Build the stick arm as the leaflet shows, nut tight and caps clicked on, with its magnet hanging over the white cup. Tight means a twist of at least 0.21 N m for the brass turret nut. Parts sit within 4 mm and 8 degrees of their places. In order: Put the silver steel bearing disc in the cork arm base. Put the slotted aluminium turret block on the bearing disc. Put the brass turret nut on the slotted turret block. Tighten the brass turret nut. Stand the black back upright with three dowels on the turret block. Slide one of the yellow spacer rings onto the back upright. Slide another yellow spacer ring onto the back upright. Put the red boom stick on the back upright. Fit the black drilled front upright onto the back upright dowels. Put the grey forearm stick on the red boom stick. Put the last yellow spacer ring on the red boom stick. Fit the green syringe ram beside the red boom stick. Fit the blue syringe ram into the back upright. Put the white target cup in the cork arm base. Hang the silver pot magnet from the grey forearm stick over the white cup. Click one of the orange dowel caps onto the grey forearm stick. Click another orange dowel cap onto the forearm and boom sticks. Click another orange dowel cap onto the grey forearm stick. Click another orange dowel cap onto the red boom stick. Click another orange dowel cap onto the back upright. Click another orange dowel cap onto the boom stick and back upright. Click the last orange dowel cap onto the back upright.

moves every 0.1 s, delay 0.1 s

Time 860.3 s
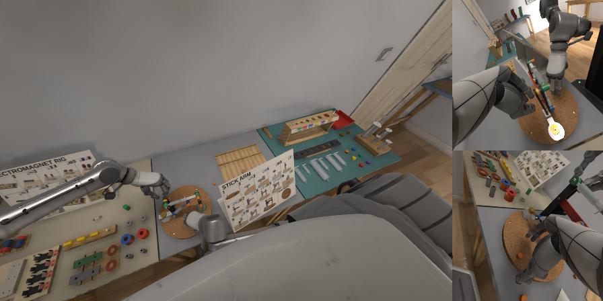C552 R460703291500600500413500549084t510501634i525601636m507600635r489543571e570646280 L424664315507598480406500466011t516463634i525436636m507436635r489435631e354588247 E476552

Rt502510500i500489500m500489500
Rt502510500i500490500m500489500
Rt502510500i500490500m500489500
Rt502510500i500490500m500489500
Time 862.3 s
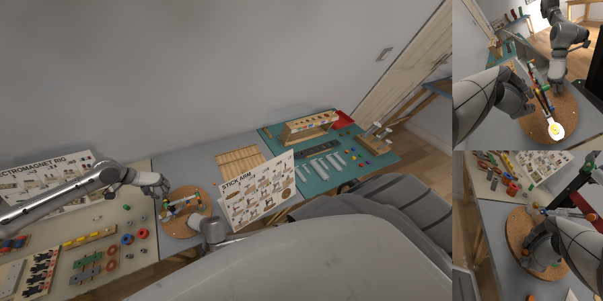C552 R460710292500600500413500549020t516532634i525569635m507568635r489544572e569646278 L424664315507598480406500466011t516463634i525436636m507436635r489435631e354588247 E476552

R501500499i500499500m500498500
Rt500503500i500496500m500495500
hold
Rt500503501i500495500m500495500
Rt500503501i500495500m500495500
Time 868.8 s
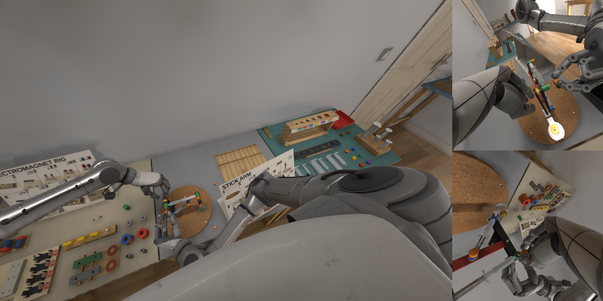C552 R436664295465500594419550470006t516538634i526562635m506559635r489546561e535636310 L424664315507598480406500466011t516463634i525436636m507436635r489435631e354588247 E476552

R501502506t498509497 L504499498
R500501507t498509497
R500501505t498509497
Rt498509498
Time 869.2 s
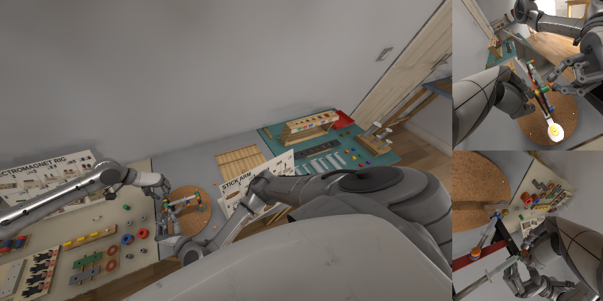C552 R435664298465500594419550470006t516538634i526562635m506559635r489546561e535636312 L425664315507598480406500466011t516463634i525436636m507436635r489435631e354588247 E476552

R501500500t498509498
Rt498509497
R501499500t498509497
R501498500t498509497
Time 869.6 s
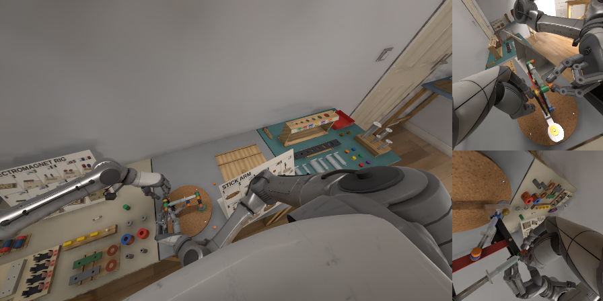C552 R435665298465500594419550470006t516538634i526562635m506559635r489546561e535635312 L425664315507598480406500466011t516463634i525436636m507436635r489435631e354588247 E476552

Rt498509497
R502499500t498509497
Rt498509497i498493498
R502500500t498509497
Rt498509497
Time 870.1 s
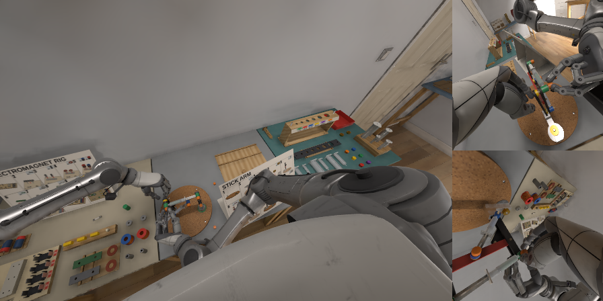C552 R435664298465500594419550470006t516538634i526562635m506559635r489546561e535635312 L425664315507598480406500466011t516463634i525436636m507436635r489435631e355588247 E476552

R501500500t498509497
R500500501t498509497
Rt498509497
Rt498509497
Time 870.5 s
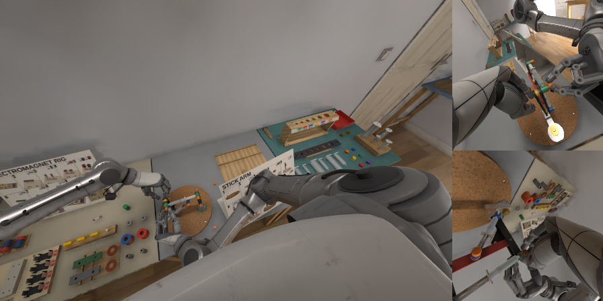C552 R435665299465500594419550470006t516538634i526561636m506559635r489546561e535635312 L425664315507598480406500466011t516463634i525436636m507436635r489435631e354588247 E476552

R501498500t498509497m500498499
R501498501t498510497
Rt498509498
Rt498509498
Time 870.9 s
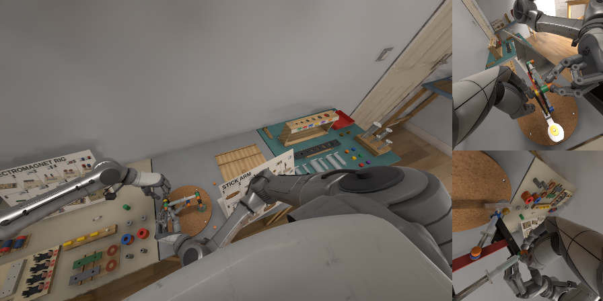C552 R435664299465500594419550470006t516538634i526561636m506559635r489546561e535635312 L425664315507598480406500466011t516463634i525436636m507436635r489435631e355588247 E476552

Rt498509497
Rt498509497
Rt497509497
Rt497509497 Li500500499
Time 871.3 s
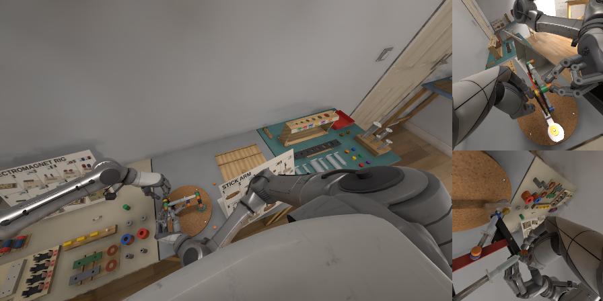C552 R435664299465500594419550470006t516538634i526561636m506559635r489546561e535635312 L425664315507598480406500466011t516463634i525436636m507436635r489435631e355588247 E476552

Rt497509497
Rt497509497
Rt497509497
Rt497509497 L502499500i500500501
Rt497509497 L503499500
Rt497509497
Rt497509497
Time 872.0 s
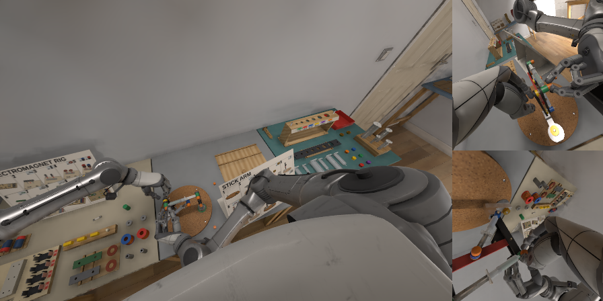C552 R435664299465500594419550470006t516538634i526561636m506559635r489546561e535635312 L426664315507598480406500466011t516463634i525436636m507436635r489435631e355588247 E476552

Rt497509498
Rt497509498
R501499500t498517494i498490496m500494497r500500501
R501499502t500527489i497485494m500489495 Li500499500
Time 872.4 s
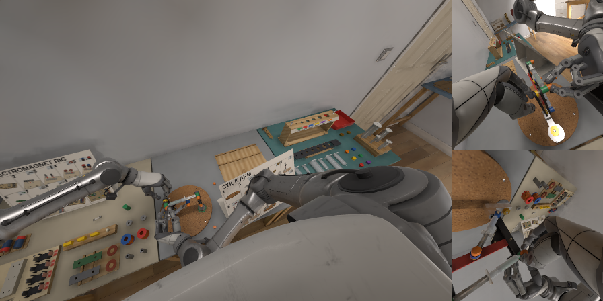C552 R435664299465500594419550470006t516538635i526561636m506559635r489546561e535635312 L426664315507598480406500466011t516463634i525436636m507436635r489435631e355588247 E476552

R500500503t500529487i497483493m499488494 L502499498
R500500502t500529487i496482492m499488494r500500499 L502499497
R500500502t500529488 L502499497
R500500504t500528488 L503499497
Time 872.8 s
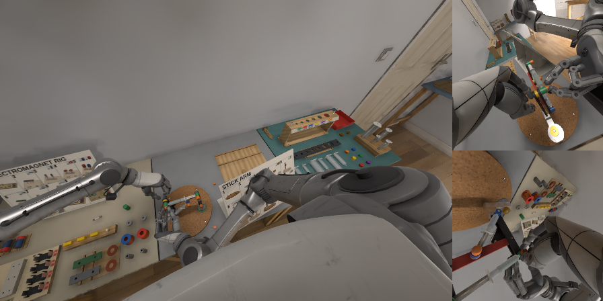C552 R434664300465500594419550470003t517540634i527561635m506557634r489546561e535635313 L426663314507598481406500465011t516463634i524436635m507436635r489435631e354588247 E476552

R500500505t500529488 L503499496
R500500505t500529487
R500500506t500529487m499491496 L504500495i502499500
R499500507t500529487 L504500494
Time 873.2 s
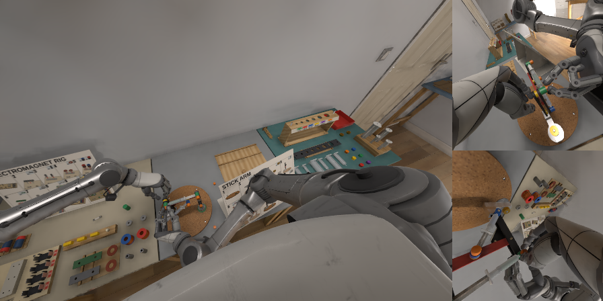C552 R434664300465500594419550470003t517539634i526561635m507556634r489546560e535635313 L426663314507598481406500465011t516463634i524436635m507436635r489435631e354588247 E476552

R499500507t500530487 L504500494499500500500i502499500
Rt500529487
Rt499529487i496482492m500493496 L504499494
Rt499529487 Li503498501
Rt499529488
